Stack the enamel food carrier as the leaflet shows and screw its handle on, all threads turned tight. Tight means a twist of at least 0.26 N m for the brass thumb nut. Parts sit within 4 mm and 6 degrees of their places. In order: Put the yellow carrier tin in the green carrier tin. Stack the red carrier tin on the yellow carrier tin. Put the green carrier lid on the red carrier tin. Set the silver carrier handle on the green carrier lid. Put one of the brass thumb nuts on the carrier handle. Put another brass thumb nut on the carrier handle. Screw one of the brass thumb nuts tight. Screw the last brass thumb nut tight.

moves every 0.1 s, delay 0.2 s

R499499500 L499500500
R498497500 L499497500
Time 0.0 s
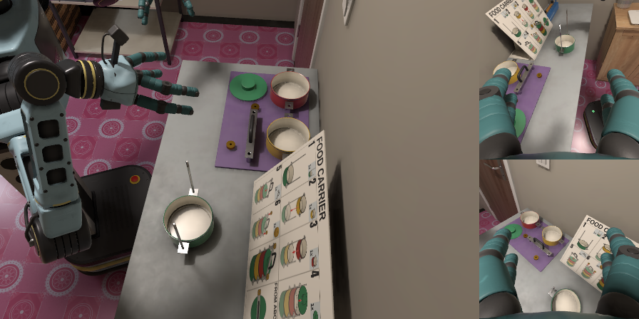C557 R470620370578545542553488416112t519434631i519566631m481566631r481434631e415663314 L452651467517547413402510486112t519566631i519434631m481434631r481566631e387674534

R498493501e500493500 L499493500e500493500
R498489501e500490500 L498489501e500490500
R499490501e500491501 L498490501e499490500
Re500495500
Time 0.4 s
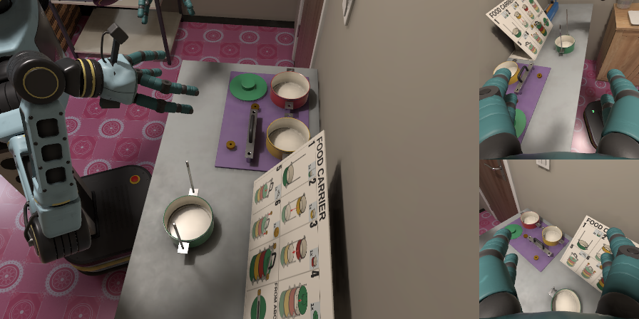C557 R470618370578546542553488416112t519434631i519566631m481566631r481434631e415661314 L452649467517547413402510486112t519566631i519434631m481434631r481566631e387672534

hold
hold
hold
R498499500
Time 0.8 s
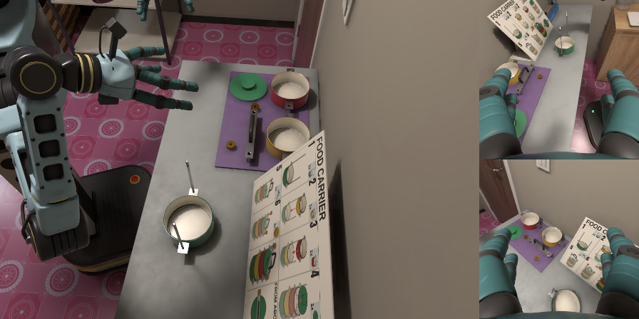C557 R470617370578546542553488416112t519434631i519566631m481566631r481434631e415660314 L452648467517547413402510486112t519566631i519434631m481434631r481566631e387671534

hold
B500499499
B500495490
B500488475
B500479459
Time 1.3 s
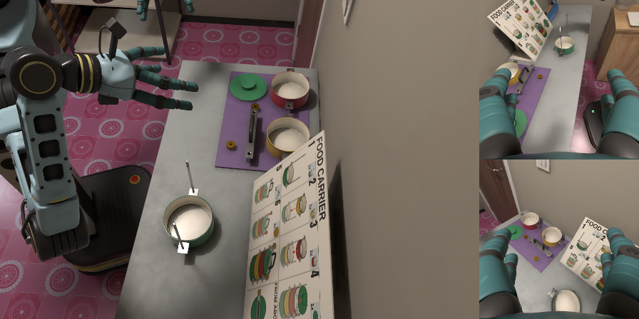C557 R469616368579546542552488415112t519434631i519566631m481566631r481434631e414660313 L452648466516547413401510487112t519566631i519434631m481434631r481566631e389671533

B500472446
B500467437
B500465431
B500465430
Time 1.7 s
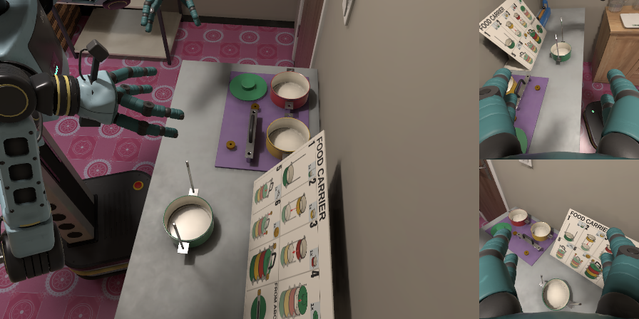C557 R463617341584546529539488409112t519434631i519566631m481566631r481434631e400660295 L461648440503547412401510502112t519566631i519434631m481434631r481566631e408671517

B500467434
B500471443
B500477455
B500484470
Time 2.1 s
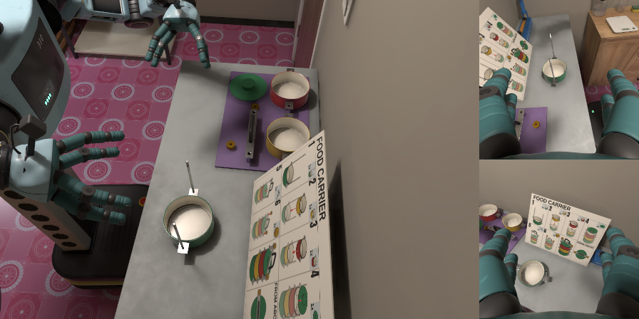C557 R450617311588545515522488403112t519434631i519566631m481566631r481434631e378660275 L465647409488547413402510519112t519566631i519434631m481434631r481566631e428671491

B500493486
hold
hold
hold
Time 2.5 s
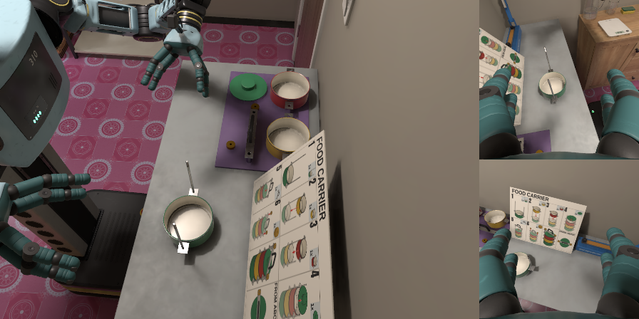C557 R442617298589545508515488402112t519434631i519566631m481566631r481434631e371659270 L465647395481547414404510526112t519566631i519434631m481434631r481566631e433671483

hold
hold
hold
hold
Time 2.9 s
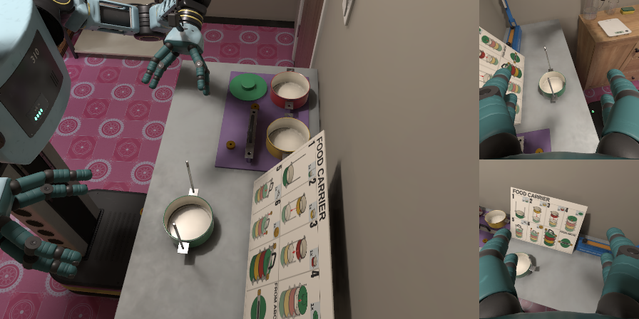C557 R443617300589546508515488402112t519434631i519566631m481566631r481434631e371660270 L465648396481547414404510526112t519566631i519434631m481434631r481566631e433671483

hold
L506506502502496501500t500489500i500511500m500511500r500489500
L514513502504491502500t500488500i500512500m500512500r500488500
L525524504507485504500t500489500i500511500m500511500r500489500
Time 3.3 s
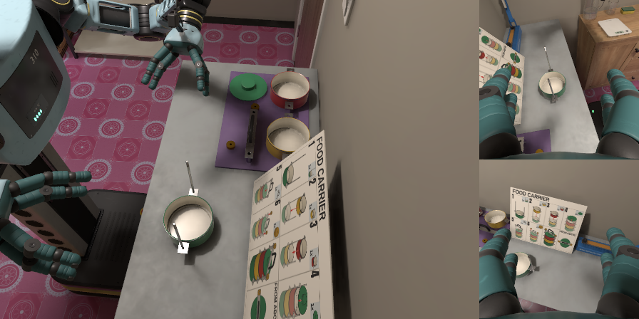C557 R443617300589546508515488402112t519434631i519566631m481566631r481434631e371660270 L465648396481547414404510526112t519566631i519434631m481434631r481566631e433671483

L535533506510479505500t500489500i500511500m500511500r500489500
L544541507513474506500t500489500i500511500m500511500r500489500
L550546507515470507500t500489500i500511500m500511500r500489500
L553549507516468507500t500489500i500511500m500511500r500489500
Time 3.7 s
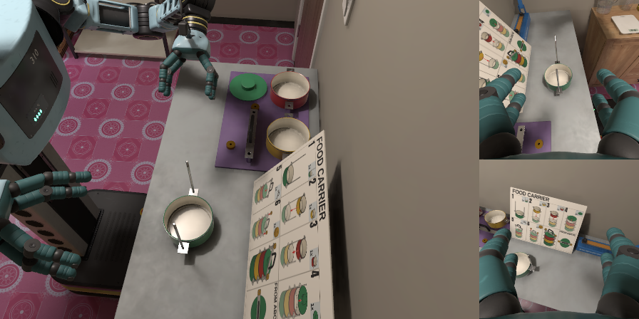C557 R443617300589546508515488402112t519434631i519566631m481566631r481434631e371660270 L476658397496555417400502506080t519547631i519451632m481451632r481549632e432671485

L554551508516467507500t500489500i500511500m500511500r500489500
L555551508516466507500t500489500i500511500m500511500r500489500
L555550507516466507500t500488500i500511500m500511500r500489500
L554549507516467507500t500488500i500512500m500512500r500488500e515498474
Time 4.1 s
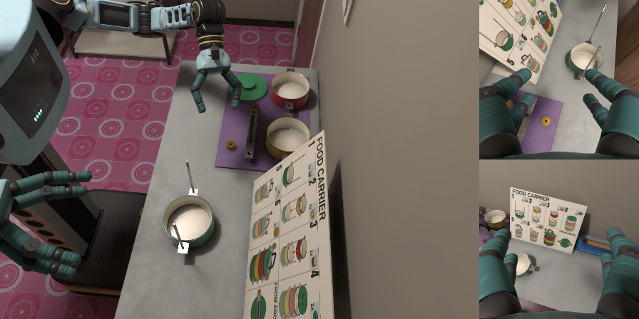C557 R443617299589546508515488402112t519434631i519566631m481566631r481434631e371660270 L492672399515568428403496476057t519535631i519462632m481462632r481538632e433670484

L553548506516468506500t500489500i500512500m500512500r500488500e517498468
L549544506515470505500t500494499i500511499m500511499r500489499
L543539505514473505500t500496499i500506499m500506499r500494499
L536532505511477504500t500496499i500505499m500505499r500495499
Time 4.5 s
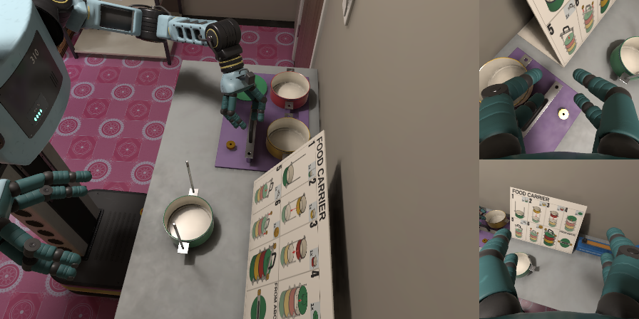C557 R443617300589546508515488402112t519434631i519566631m481566631r481434631e371660270 L511689402530581449419494442030t519521632i519475632m481475632r481525632e439669475

L528525504509482503500t500492498i500511497m500511497r500489497
L518516503506488501500t500498500i500505499m500505499r500495499
Lt500503501i500499501m500499501r500501501
hold
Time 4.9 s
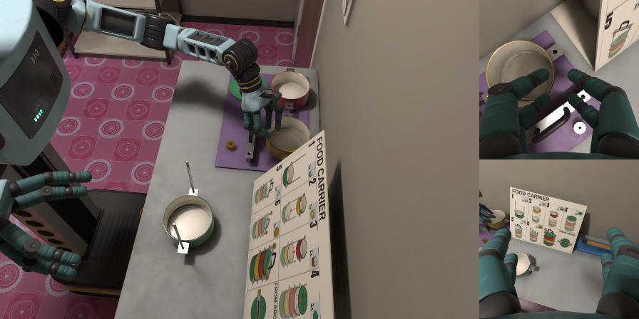C557 R443617299589546508515488402112t519434631i519566631m481566631r481434631e371660270 L523701404536588469436499423013t519514630i519485630m481485630r481515629e443667466

hold
hold
hold
hold
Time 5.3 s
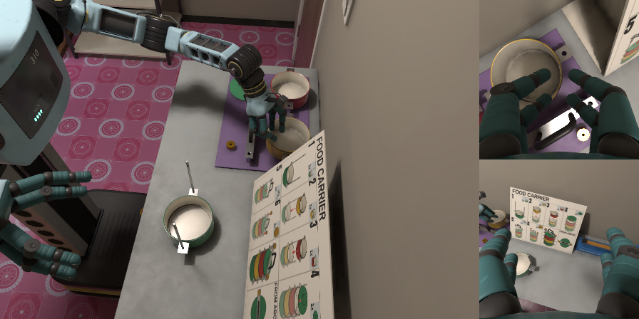C557 R443617299589546508515488402112t519434631i519566631m481566631r481434631e371660270 L524701404537588471438500421021t519519631i519482631m481482631r481518631e443666465

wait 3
L501507499
L504515497
L506523494
L507527492
L506527493
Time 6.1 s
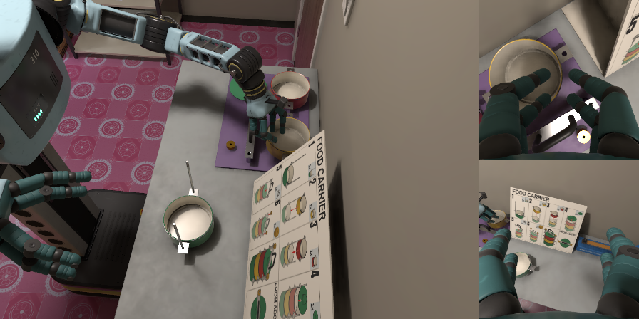C557 R443617299589546508515488402112t519434631i519566631m481566631r481434631e371660270 L525704403537588471438500421021t519519631i519482631m481482631r481518631e443667463

L504525496
L502523499
L500520500
L499514501
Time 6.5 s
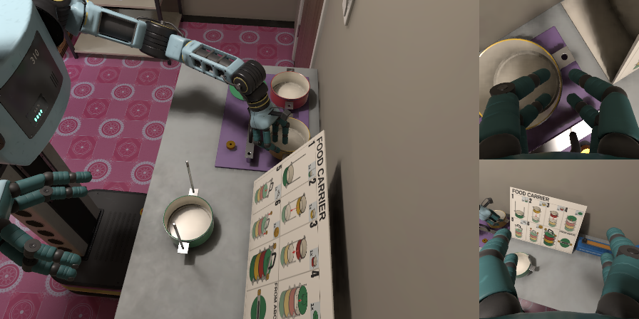C557 R443617299589546508515488402112t519434631i519566631m481566631r481434631e371660270 L527714401537588471438500422021t519519631i519482631m481482631r481518631e443668459

hold
hold
hold
hold
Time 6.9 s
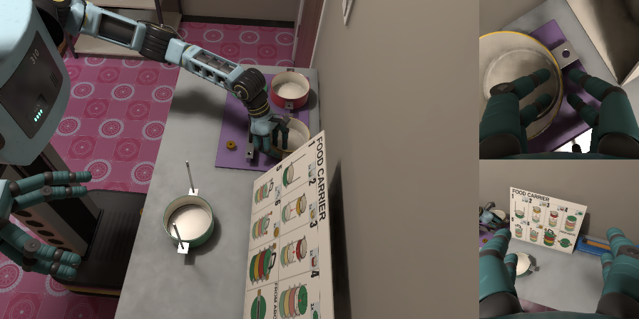C557 R443617299589546508515488402112t519434631i519566631m481566631r481434631e371660270 L527718401537588471438500421021t519519631i519482631m481482631r481518631e443669459

Lt500495500i500505500m500505500r500495500
hold
Lt500495500i500505500m500505500r500495500
Lt500495500i500505500m500505500r500495500
Lt500495500i500505500m500505500r500495500
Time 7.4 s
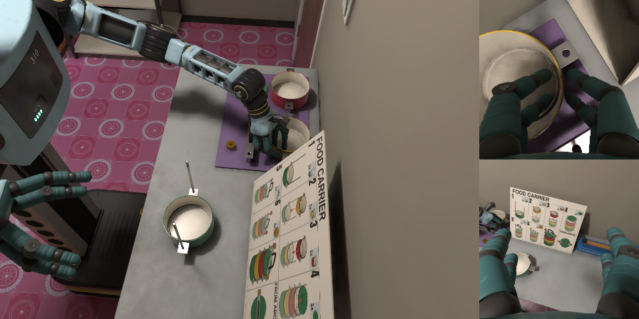C557 R443617299589546508515488402112t519434631i519566631m481566631r481434631e371660270 L527718401537588471438500421012t519514631i519486631m481486631r481514631e443669459

Lt500495500i500505500m500505500r500495500
Lt500495500i500505500m500506500r500495500
Lt500495500i500505500m500506500r500495500
Lt500495497i500508496m500508496r500492496
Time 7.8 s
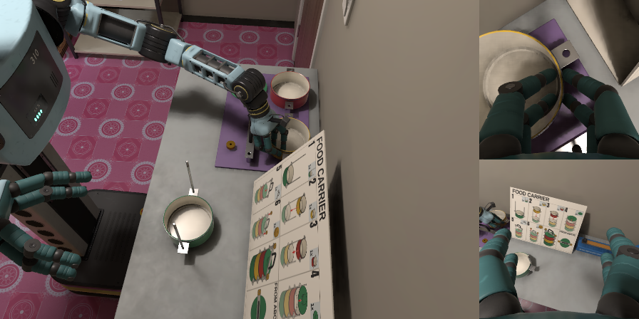C557 R443617299589546508515488402112t519434631i519566631m481566631r481434631e371660270 L527718401537588471438500421002t519509631i519491631m481490631r481509631e443669459

Lt500485491i500523486m500524485r500477486
Lt500476484i500535473m500536472r500465473
Lt500474482i500536470m500538469r500463470
L499497501t500475483i500536471m500537470r500464471
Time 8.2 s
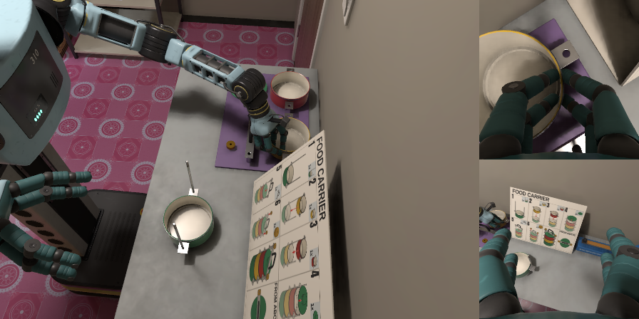C557 R443617299589546508515488402112t519434631i519566631m481566631r481434631e371660270 L527718401537588471438500422000t519507630i519494630m481493631r481506630e443669459

L499489501t500476484
L499480501
L497471500
L495465499501500500500e504492502
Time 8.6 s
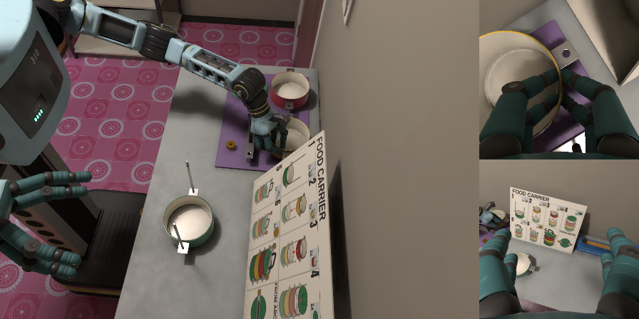C557 R443617299589546508515488402112t519434631i519566631m481566631r481434631e371660270 L527715401537588471438500422000t519506629i519494630m481493631r481506630e443669459

L490456497e503492504
L485448495502499499500
L479440493502499498500
L476435491502498498500
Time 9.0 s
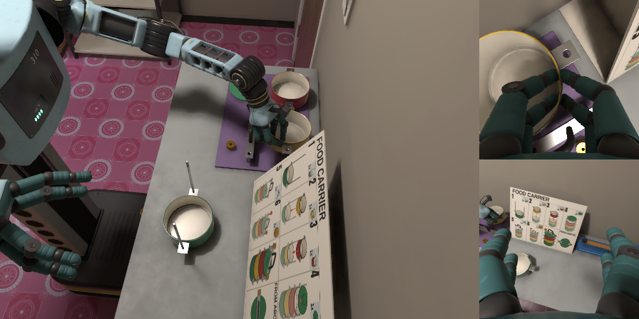C557 R443617299589546508515488402112t519434631i519566631m481566631r481434631e371660270 L524700399538588472439501421000t519506629i519494630m481493631r481506630e444666461

L473434488503499498500
L470436484503498499500
L465442477503498499500e509482486
L460449470503498499500e508484480
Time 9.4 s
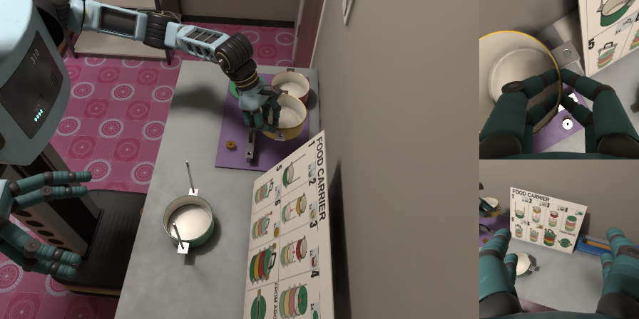C557 R443617299589546508515488402112t519434631i519566631m481566631r481434631e371660270 L516679395540588475440504420000t519506629i519494630m481493631r481506630e446660462

L455460462503499498500e506488474
L451469457503498498500e506485473
L449481452503498498500t499477485m500538469e506482472
L448489450503498498500e506478472
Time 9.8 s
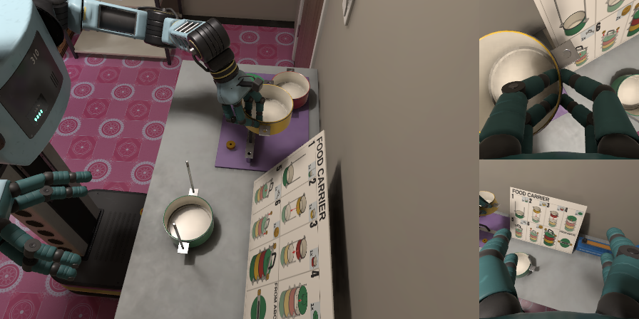C557 R443617299589546508515488402112t519434631i519566631m481566631r481434631e371660270 L504668384542588478442508419000t519506629i519494630m481493631r481506630e449656456

L448496448503499498500e505475469
L448500449502499498500e502477465
L448502448502499498500e499477461
L449503449502498498500e496477458
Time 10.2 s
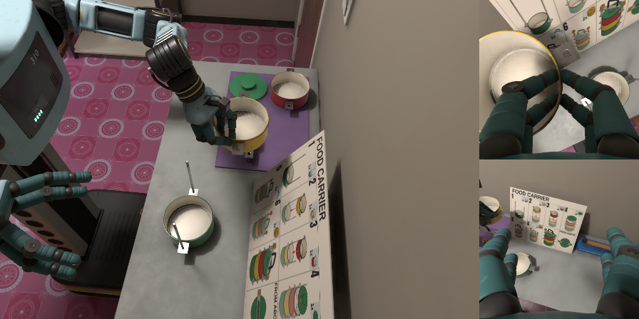C557 R443617299589546508515488402112t519434631i519566631m481566631r481434631e371660270 L486666365545588482444512418000t518506629i519494630m481493631r481506630e451649446

L449503449e492477453
L450503449502499499500e489470453
L453502452502499499500e486467454
L457502458502499498500e483467458
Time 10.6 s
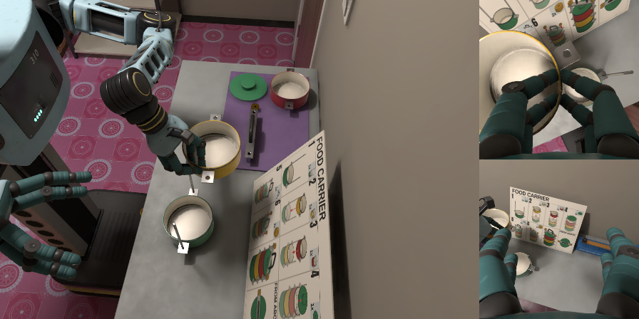C557 R443617299589546508515488402112t519434631i519566631m481566631r481434631e371659270 L471667349546587485445514417000t518506629i519494630m481493631r481506630e449641431

L464501466e483476464
L472501474
L483500484
L491500493500500500500
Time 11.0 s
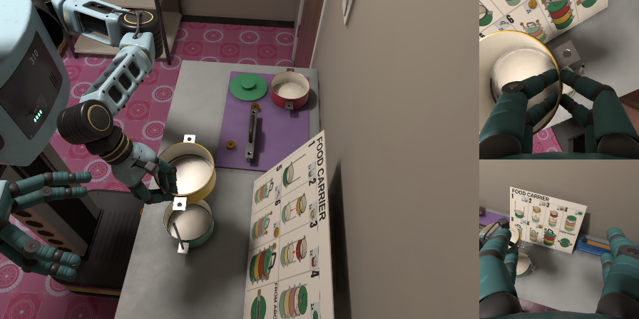C557 R443617299589546508515488402112t519434631i519566631m481566631r481434631e371659270 L459668337548587487447517417000t518506629i519494630m481493631r481506630e444632419

hold
L498499501
hold
hold
Lt500477486m500538468r500465472
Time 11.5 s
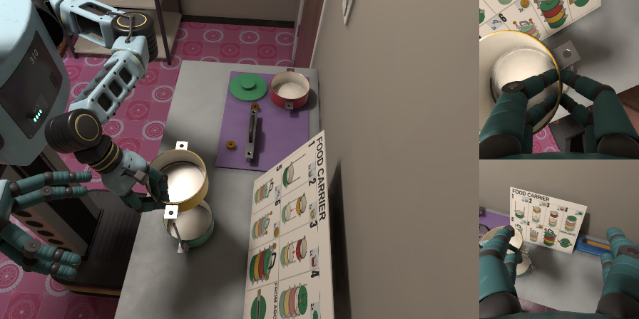C557 R443617299589546508515488402112t519434631i519566631m481566631r481434631e371659270 L457668334548587487447517417000t518506629i519494630m481493631r481506630e442632417

L499500501
L499505502499501500500
L499512502497502501500
L499518502496503502500
L499522502495503503500
L499522502
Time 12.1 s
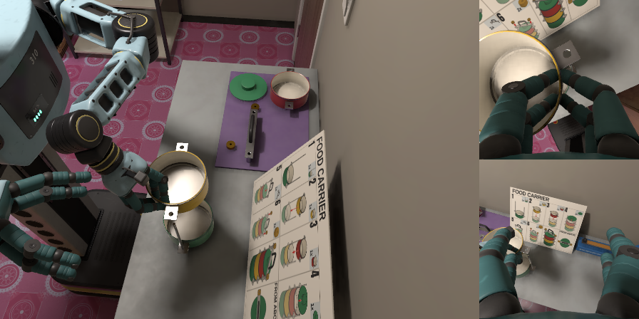C557 R443617299589546508515488402112t519434631i519566631m481566631r481434631e371659270 L457671334547587484445514418000t519506629i519494630m481493631r481506630e443634418

L499520502
L498516502
L498512502
L499510501
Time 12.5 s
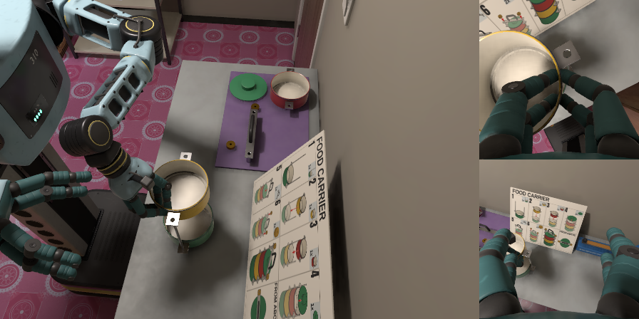C557 R443617299589546508515488402112t519434631i519566631m481566631r481434631e371660270 L457678334544587481444511418000t519506629i519494630m481493631r481506630e445638421

L499511501
L499514501
L499519502
L499525502
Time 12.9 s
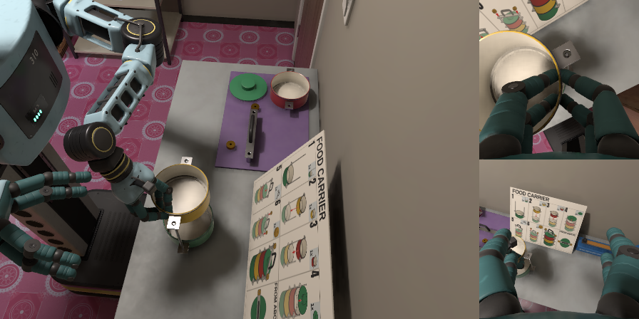C557 R443617299589546508515488402112t519434631i519566631m481566631r481434631e371659270 L457682334544588481444510418000t519506629i519494630m481493631r481506630e445640421

L499531502t500478486i500536470m500538466
L499533501
L499534501
L498533501
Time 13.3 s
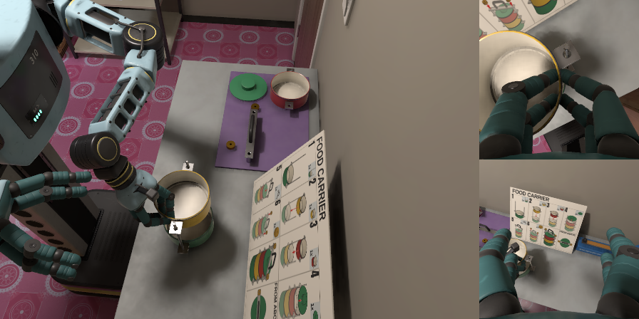C557 R443617299589546508515488402112t519434631i519566631m481566631r481434631e371659270 L457691334544587481444511418000t519506629i519494630m481493631r481506630e444644421

L498530502
L498525502
L499521502
L499516501
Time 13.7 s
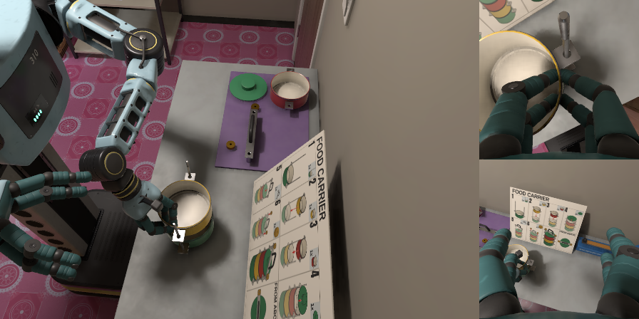C557 R443617299589546508515488402112t519434631i519566631m481566631r481434631e371659270 L457702334544588481444511418000t519506629i519494630m481493631r481506630e443648421

L499512501
L499507501
hold
hold
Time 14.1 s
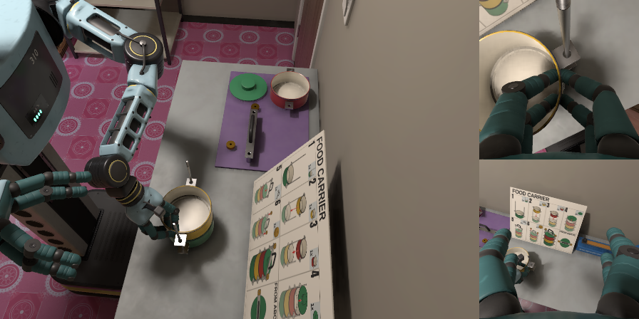C557 R443617299589546508515488402112t519434631i519566631m481566631r481434631e371659270 L457708334544588481444510418000t519506629i519494630m481493631r481506630e443650421

hold
Lt500488494i500521487m500523486r500480488
Lt499500500i500501500m500499500r500499500
Lt500502500i500498500m500498500r500502500
Lt500504500i500496500m500496500r500504500
Lt500509500i500491499m500491499r500509500
Lt500510501i500490500m500491500r500511501
